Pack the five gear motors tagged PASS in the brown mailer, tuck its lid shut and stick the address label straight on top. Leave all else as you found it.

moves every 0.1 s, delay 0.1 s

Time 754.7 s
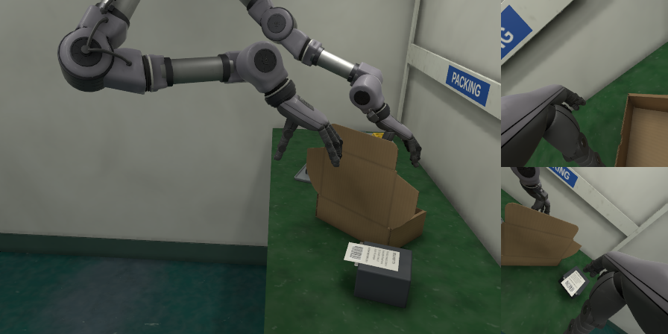C522 R530579464500600500600500495096t515488623i526605624m505606625r484606622l460602603e425530453 L605611538500600500400500505096t515512623i526395624m505394625r484394622l460398603e522524583

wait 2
Lr501511501l500502501
Lr504542494l505524507
Lr505562467l511553495
Lr503548448l512559467
Lr501520459l507536454
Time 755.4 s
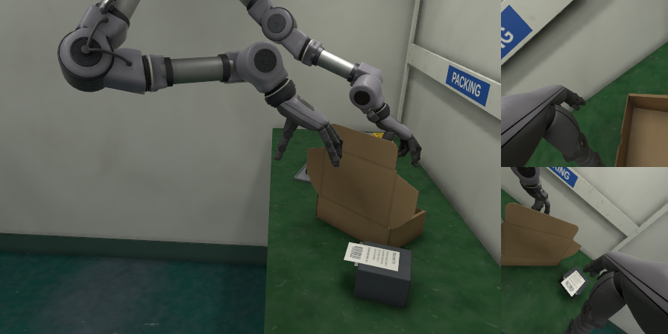C522 R530579464500600500600500495096t515488623i526605624m505606625r484606622l460602603e425530453 L605611538500600500400500505096t515512623i526395624m505394625r489458589l472454596e522524583

Lr500503479l501508467
Lr500500492l499498486
Ll500499494
L505500509498497496500t500496501i500503501m500504500
L512499523495492490500t500493501i499507501m500507500
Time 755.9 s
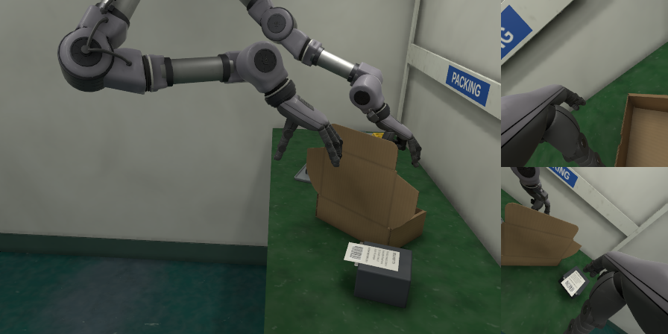C522 R530579464500600500600500495096t515488623i526605624m505606625r484606622l460602603e425530453 L606611539502600499400502504096t515511623i526395625m505395625r489460567l473462560e521526584

L515499535493489485500t500491501i499510501m500510500
L513495539493489483500t500490500i499510500m500510500
L509490541494490482500t500490500i499509500m500511500
L503487543495490482500t500490500i499509500m500511500
L498483543495492482500t500490500i499510500m500511500
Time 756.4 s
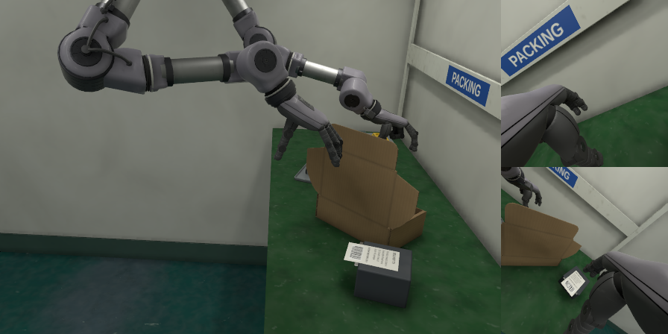C522 R530579464500600500600500495096t515488623i526605624m505606625r484606622l460602603e425530453 L614607558530595490406529484069t515495624i524412626m505412625r489460567l473463560e505541592

L493478543496493482500t500489500i499510500m500510500
L492482532498495486500t500489500i499510500m500510500
L496491514499497493500t500497500i500504500m500505500
Lt500497500i500504500m500504500
Lt500497500
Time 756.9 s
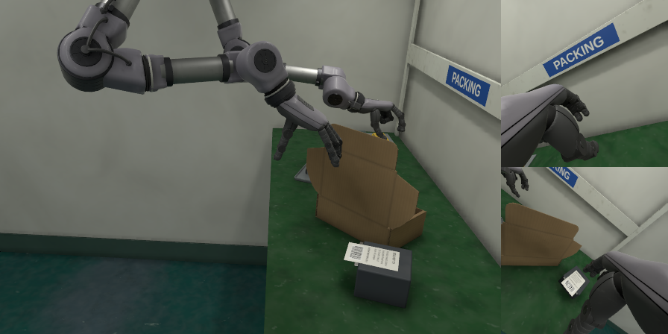C522 R530579464500600500600500495096t515488623i526605624m505606625r484606622l460602603e425530453 L613600570549587488414545475045t515484624i523424626m505424625r489460567l473463560e493548597

L500501500t500491499i499507499m500505499r500500498l500500499
Lt499500500i500501500m500501500r500500499l500499500
Lt500497500i500501500m500501500l500499500
L501499501500500499500t500502500i500498500m500498500r500500501l500500501
L503497505501500497500t500501500
L507494509502500495500m500499500
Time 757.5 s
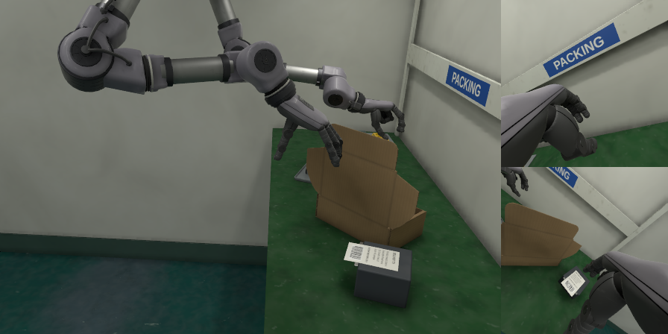C522 R530579464500600500600500495096t515488623i526605624m505606625r484606622l460602603e425530453 L613600571549586489415546475038t515480624i523427625m505426625r489460566l473462560e493548598

L510491513502500492500i500499500
L512487517502500489500
L513484519503502487500
L514481520503504486500
L514479520504506485500
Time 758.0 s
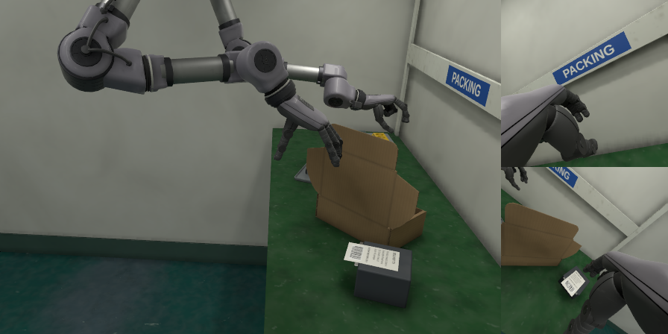C522 R530579464500600500600500495096t515488623i526605624m505606625r484606622l460602603e425530453 L619593578564577491424561479040t515481624i523426625m505426625r489460566l473462560e495548602

L513478519504509485500
L511479517504512487500
L508482516505515490500e504500516
L504487515505517493500e504499514
L500493514506518498500
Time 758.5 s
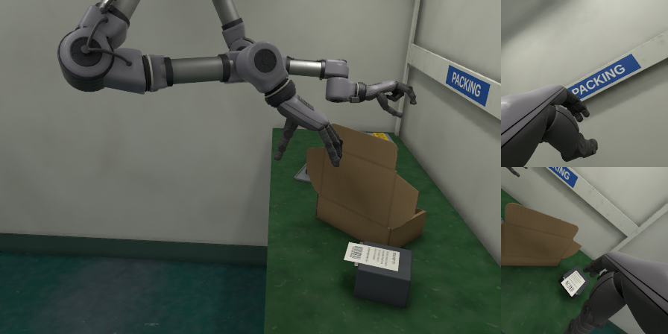C522 R530579464500600500600500495096t515488623i526605624m505606625r484606622l460602603e425530453 L626583587576561480437578498040t515481624i523426625m505426625r489460566l473462560e497548610

L497499518507518503500
L494504522508517509500
L491510526509514514500
L489514533510510518500
L488515539510505521500
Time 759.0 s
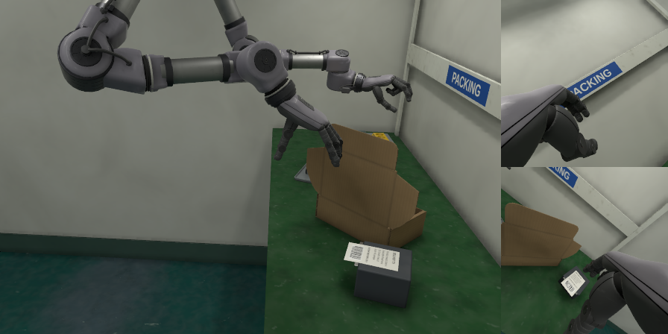C522 R530579464500600500600500495096t515488623i526605624m505606625r484606622l460602603e425530453 L623585597560574469432568528040t515481624i523426625m505426625r489460566l473462560e499547619

L486514545511501523500
L485511549512497522500
L485508552512492522500
L485505552511489520500
L486501548511487517500
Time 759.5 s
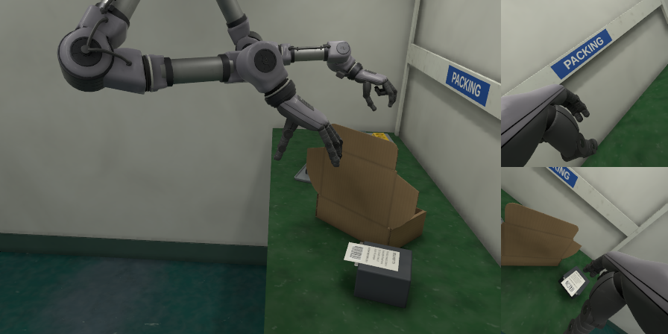C522 R530579464500600500600500495096t515488623i526605624m505606625r484606622l460602603e425530453 L615591623528595488411530534040t515481624i523426625m505426625r489460566l473462560e501545627

L487498544510487514500
L489496539509487512500
L490495532507489509500
L492496524506491506500
L495497515504494504500
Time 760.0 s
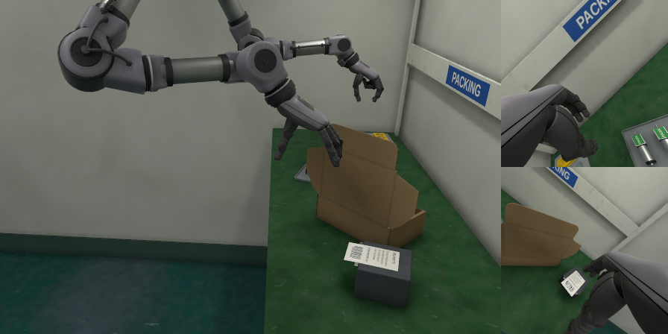C522 R530579464500600500600500495096t515488623i526605624m505606625r484606622l460602603e425530453 L608590644507600507402506516040t515481624i523426625m505426625r489460566l473462560e502544632

L498499507502497502500
L500499502
hold
hold
hold
L500500500
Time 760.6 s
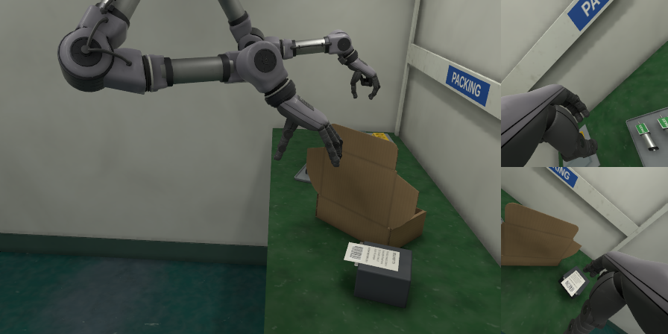C522 R530579464500600500600500495096t515488623i526605624m505606625r484606622l460602603e425530453 L608590647504599510401503513040t515481624i523426625m505426625r489460566l473462560e502544632

B500500495
B499500485
B497499472
B496499459
B495498448
B495498439
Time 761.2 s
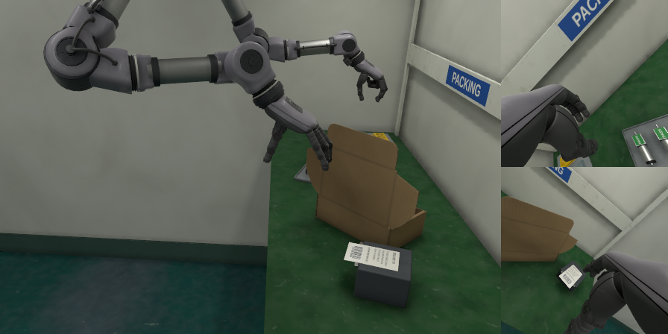C522 R520579457500600500599500486096t515488623i526605624m505606625r484606622l460602603e412530456 L614590633505599509402503522040t515481624i523426625m505426625r489460566l473462560e509544625

B494498432
B493499427
B492499421
B493498419
B493498416
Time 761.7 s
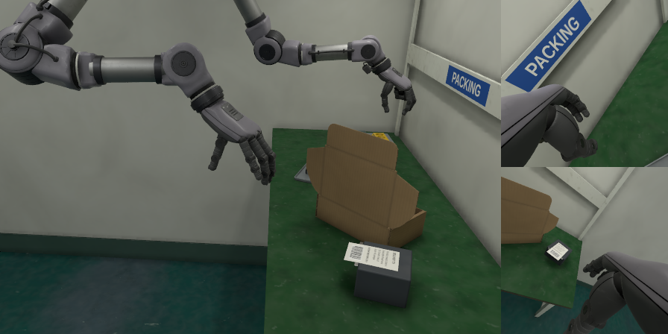C522 R488579442500600500592500461096t515488623i526605624m505606625r484606622l460602603e382530470 L624590588507599508411503546040t515481624i523426625m505426625r489460566l473462560e521544607

B493498420
B493498422
B493498429
B494498436
B495499445
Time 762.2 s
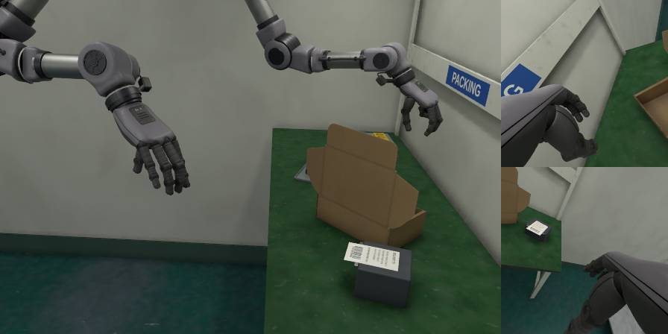C522 R451579436500600500578500437096t515488623i526605624m505606625r484606622l460602603e357530491 L621590539509599506427503568040t515481624i523426625m505426625r489460566l473462560e527543586

B496499456
B497499467
B498499478
hold
hold
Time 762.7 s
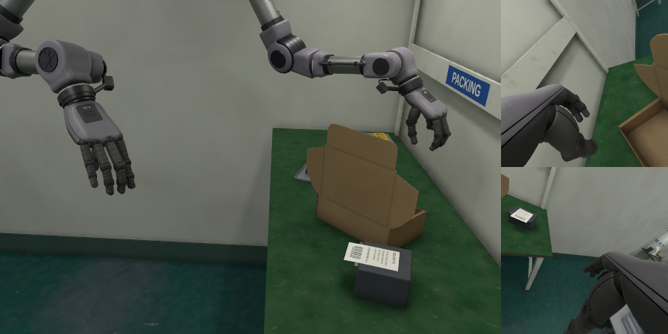C522 R433579437500600500569500428096t515488623i526605624m505606625r484606622l460602603e349530501 L615590517510599504437503577040t515481624i523426625m505426625r489460566l473462560e528544578

hold
R500502500 L500502500 B500500499
R500507500e500507500 L500507500e500507500
R500514500e499514499 L500514500e500515500
R500521500e499521500 L499521500e500521499
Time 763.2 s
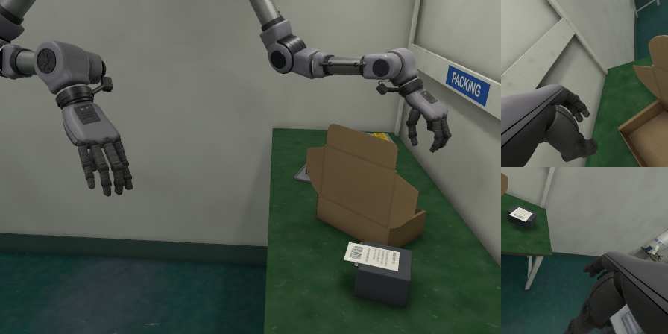C522 R433581437500600500569500428096t515488623i526605624m505606625r484606622l460602603e349533501 L616592517510599504437503577040t515481624i523426625m505426625r489460566l473462560e528546578

R500527500e502525504 L500527500e499522499
R500527500e503526504 L500527500e500522499
R500523500e501523502 L500523500e500521499
R500520500e499520500 L500520499e500521500
R500522500e500522500 L500522500e500522500
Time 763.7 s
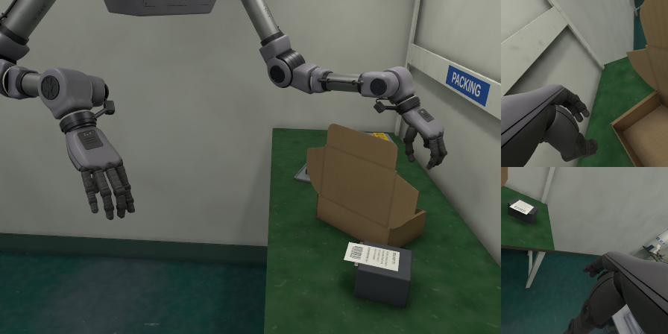C522 R433594437500600500569500428096t515488623i526605624m505606625r484606622l460602603e350545502 L616604517510599504437503577040t515481624i523426625m505426625r489460566l473462560e528558578

R500521501e499521500 L500521500e500522500
R500523500e500522500 L500522500e500522500
R500521500e499521499 L500521500e500522500
R500521500e499521499 L500520500e500522500
R500518500e497519496 L500518500e500523500
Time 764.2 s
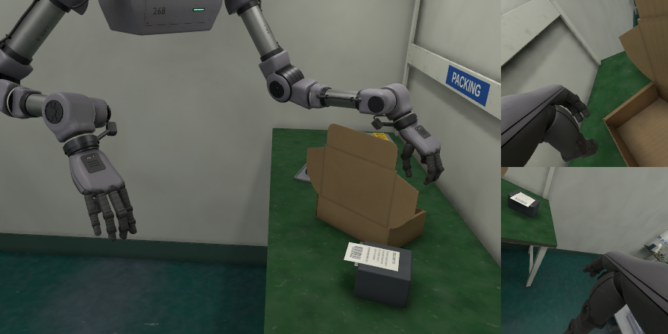C522 R433605437500600500569500428096t515488623i526605624m505606625r484606622l460602603e350557502 L616615517510599504437503577040t515481624i523426625m505426625r489460566l473462560e528569578

R500512500e496513494 L500512500e500518501
hold
hold
hold
hold
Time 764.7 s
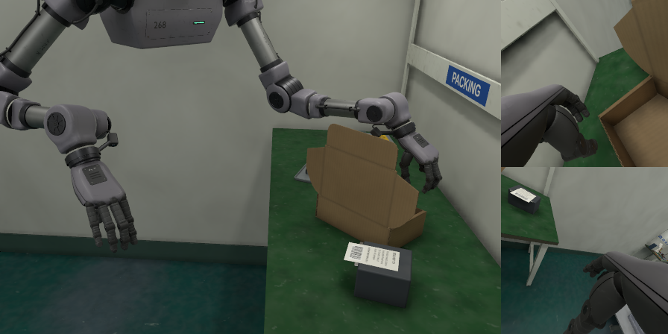C522 R433609437500600500569500428096t515488623i526605624m505606625r484606622l460602603e349560501 L616619517510599504437503577040t515481624i523426625m505426625r489460566l473462560e528573578

R500501500 L500501500
L499503496500500501500
L498509484499501503500
L497514471498501506500
L496517464497501507500
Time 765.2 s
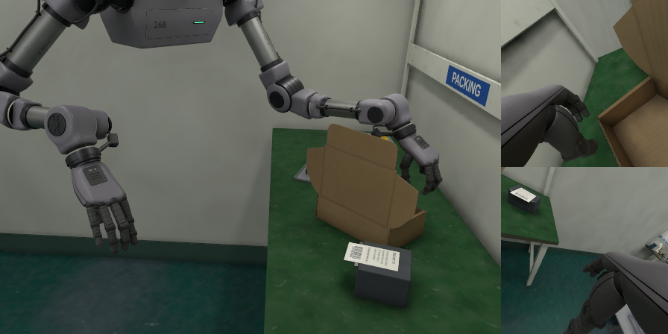C522 R433609437500600500569500428096t515488623i526605624m505606625r484606622l460602603e349560501 L615622513507600503437502578040t515481624i523426625m505426625r489460566l473462560e530572572

L496515468497501506500
L497510482
hold
hold
hold
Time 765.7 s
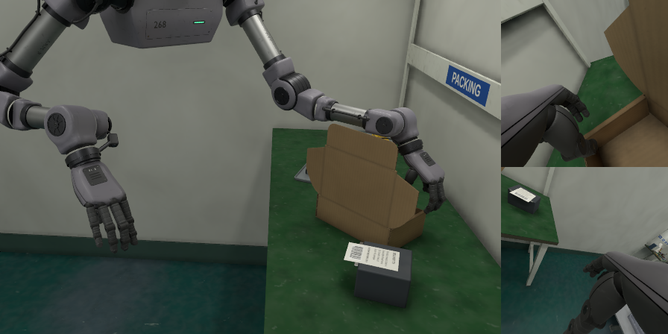C522 R433609437500600500569500428096t515488623i526605624m505606625r484606622l460602603e349560501 L613627502500600500438500578040t515481624i523426625m505426625r489460566l473462560e531568565

hold
L501513500t500499500i500501500
L500526500t500496500i500504500m500504500
L499531499t500495500i500505500
L500527499t500496500i500505500m500504500
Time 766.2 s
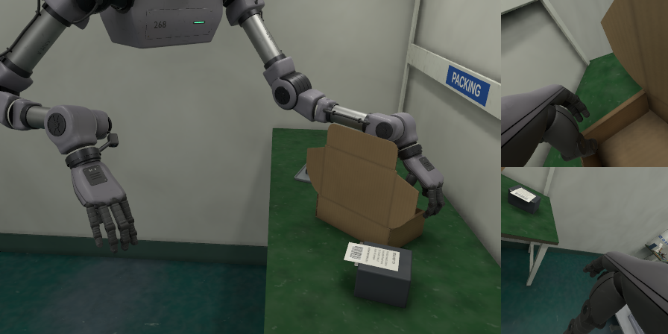C522 R433609437500600500569500428096t515488623i526605624m505606625r484606622l460602603e349560501 L613633502500600500438500578035t515478624i523428625m505428625r489460566l473462560e532567562

L501517500t500496500i500505500m500504500
Lt500497500i500505500m500504500
Lt500496500i500505500m500504500
L499500500t500496500i500505500m500504500
Lt500496500i499505500m500504500
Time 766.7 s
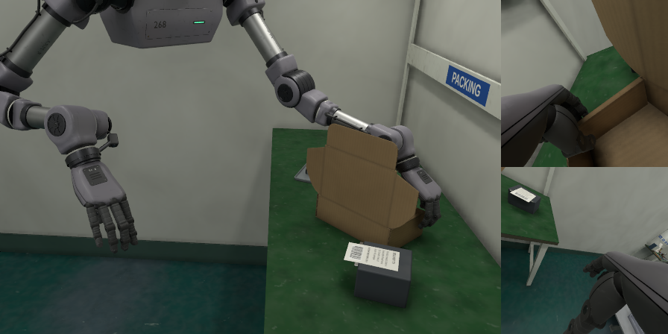C522 R433609437500600500569500428096t515488623i526605624m505606625r484606622l460602603e349560501 L613639502500600500438500578022t515472624i522436625m505434625r489460566l473462560e533565561

Lt500496500i499505500m500505500
Lt500496500i499506500m500505500
Lt500496500i499506500m500505500
Lt500496500i500500499m500505500
Lt500496500i500499499m500505500
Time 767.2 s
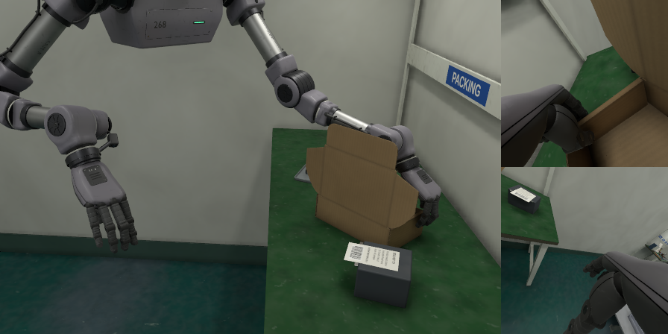C522 R433609437500600500569500428096t515488623i526605624m505606625r484606622l460602603e349560501 L613639502500600500438500578009t515467624i521443626m505442625r489460566l473462560e533565561

Lt500501500m500505500
L500500501500499500500t500496499i500504500m500502499l500500499
L501501509500492500500t501487496i499508498m500504497r500500497l500500497
L502501517500483500500t502479492i499511496m500507495
L502501521500479500500m500509495r500500497l500500497
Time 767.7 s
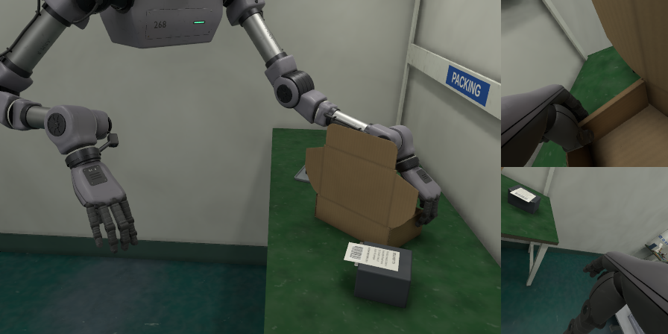C522 R433609437500600500569500428096t515488623i526605624m505606625r484606622l460602603e349560501 L613639504500600500432500573005t515464624i521444625m505444625r489460564l473462558e531568563

L502500521500479500500t503481493i499510496m500510495r500500497
L501500522500479500500r500500497l500500498
L500500523500479500500i499509497r500500497l500500498
L498501522500479500500r500499497l500500498
L496501522500479500500
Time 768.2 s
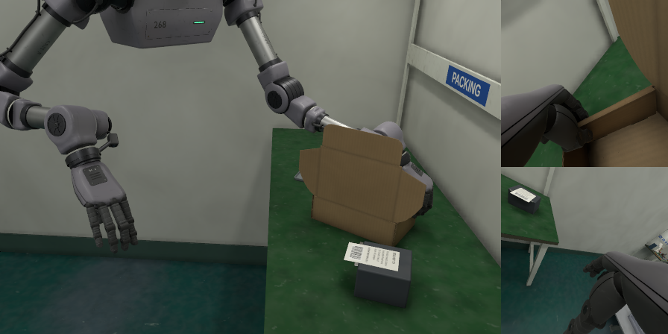C522 R433609437500600500569500428096t515488623i526605624m505606625r484606622l460602603e349560501 L614639516500600500410500543005t513464624i521446625m505443625r489460560l473462554e525573569

L494501523500478500500t505481493m500511495r500499498l500499498
L493501523501478500500
L492501523501478500500t505481493r500499498l500499498
L490501524500478500500
L488501524500479500500
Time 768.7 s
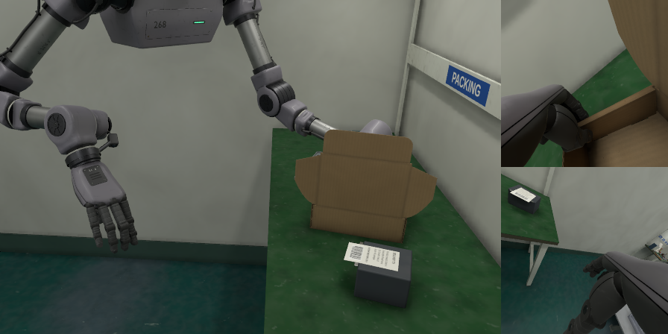C522 R433609437500600500569500428096t515488623i526605624m505606625r484606622l460602603e349560501 L612639528500600500400500506005t514464624i521446625m505443625r488458557l473461552e519577575

L486501524500479500500r500499499l500499499
L485501523500479500500
L483501523501479501500
L481501523501478501500
L479501522500478501500
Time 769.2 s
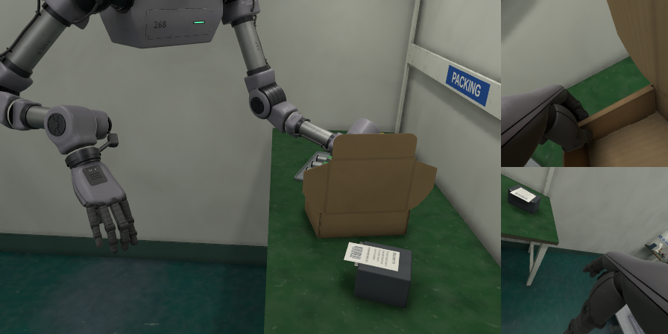C522 R433609437500600500569500428096t515488623i526605624m505606625r484606622l460602603e349560501 L604639540500600500405500469005t514464624i521446625m505444625r488457555l472460551e513580579

L479501520500479500500
L478501518501479500500
L476501516501479501500
L475501515500479501500t506481493
L474501514500479500500
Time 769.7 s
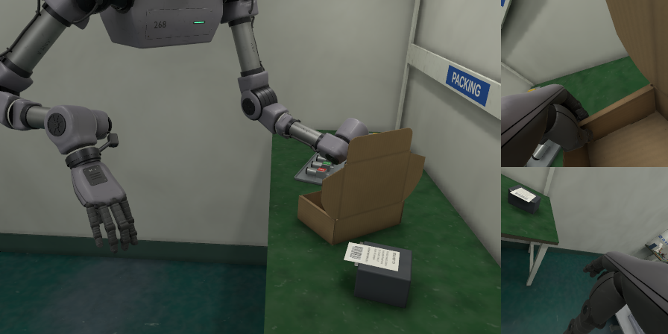C522 R433609437500600500569500428096t515488623i526605624m505606625r484606622l460602603e349560501 L593639550500600500424500435005t514464624i521446625m505444625r488457555l472460551e507582582

L473501513500479500500
L472501511500479501500
L474501509500480501500
L483501506501487501500
L493501502501495501500
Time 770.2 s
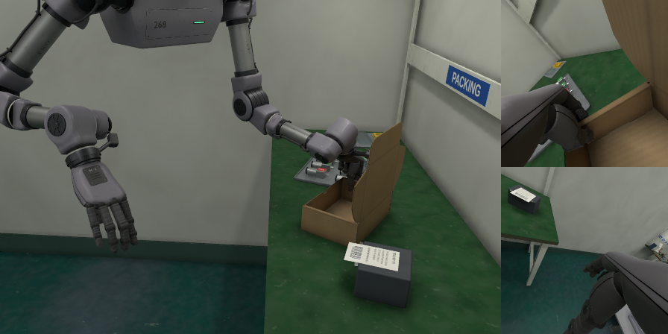C522 R433609437500600500569500428096t515488623i526605624m505606625r484606622l460602603e349560501 L580639557501600500452500412005t515465624i521446625m505444625r488457555l472460551e501583582

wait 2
Lt503485495i499507498m500507497
Lt501495499i500502499m500502499
Lt500501500i500500499m500499500
Li500499500
Lt500501500
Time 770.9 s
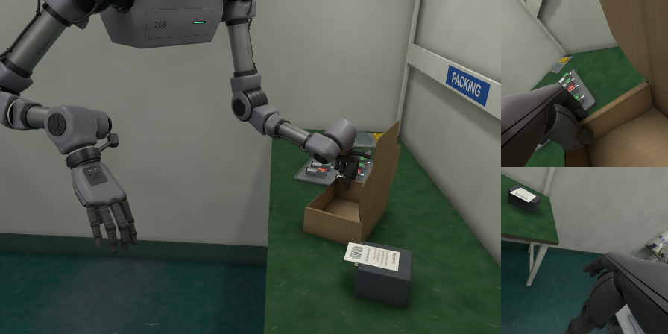C522 R433609437500600500569500428096t515488623i526605624m505606625r484606622l460602603e349560501 L579639557500600501453500412008t515466624i521444625m505443625r488457555l472460551e501583582

L500500500i500499500m500499500
Lt500503500i500497500m500497500
Lt500507500i501491500m500492500r500501503l500501502
Lt500509500i501489500m500490500r500502506l501502505
Lt500510500i501488500m500489500r500502508l501502505
Lt500510500i501489500m500490500r500501506l500501505
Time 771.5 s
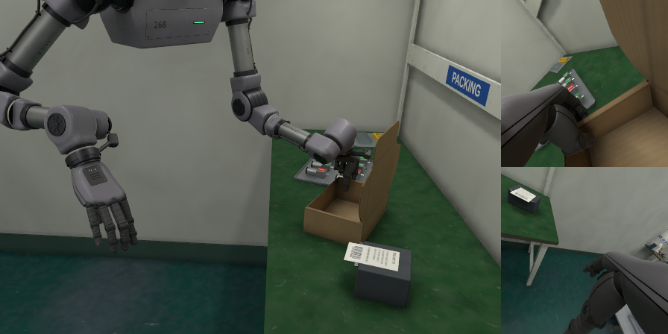C522 R433609437500600500569500428096t515488623i526605624m505606625r484606622l460602603e349560501 L579639557500600501453500412026t515474624i522434625m505433625r488459560l473462554e501583582

Lt500511500i501489500m500489500r500501504l500500504
Lt500511500i501489500m500489500
Lt500511500i501489500m500489500
Lt500511500i501490500m500490500r500500501l500500501
Lt500511500i501490500m500490500
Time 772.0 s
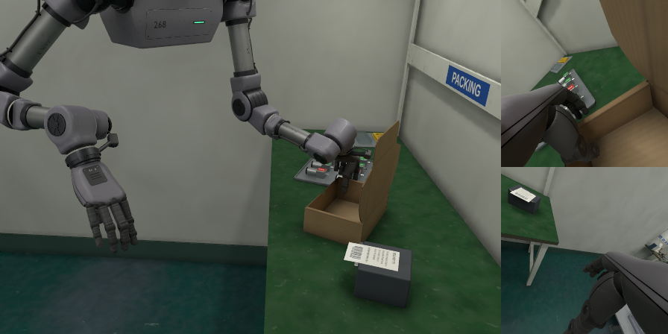C522 R433609437500600500569500428096t515488623i526605624m505606625r484606622l460602603e349560501 L579639557500600501453500412060t515491625i524416625m505416625r489460565l473462559e501583582

Lt500511500i501490500m500489500
Lt500510500i501491500m500490500
Lt500505500
Li500497500
hold
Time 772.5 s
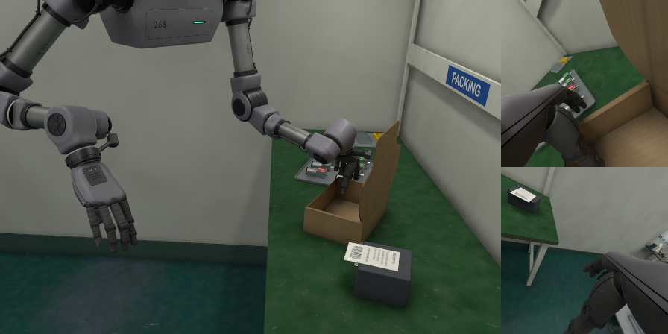C522 R433609437500600500569500428096t515488623i526605624m505606625r484606622l460602603e349560501 L579639557500600501453500412089t515505625i525401625m505401625r489460566l473462559e501583582

hold
L500498500
L500495500
L500489500
L499472502500501500500
L497458507500504500500
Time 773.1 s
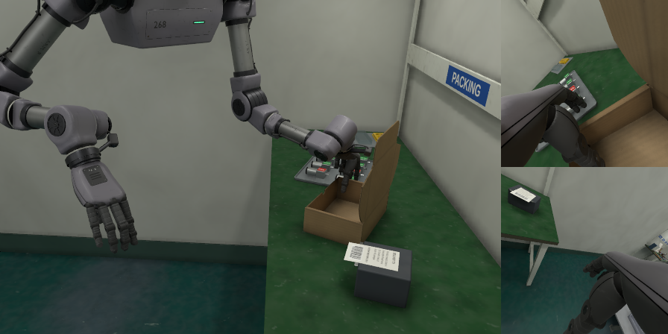C522 R433609437500600500569500428096t515488623i526605624m505606625r484606622l460602603e349560501 L579634557500600500453500412089t515505625i525401626m505401625r489460566l473462560e501583582

L491462521500514500500
L485476536500523500500
L480486546500529500500
L481490545500530500500
L486492541500530500500
